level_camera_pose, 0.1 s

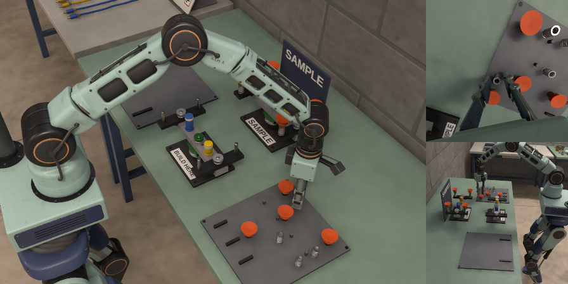R 229 1042 810, 0 100 -1, -34 0 -94, 32. Base. Camera 1935, 0 72 70, 100 0 0
R557761453500600499466500406032 B500500500

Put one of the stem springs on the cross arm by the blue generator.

R557761453500600500466500406015
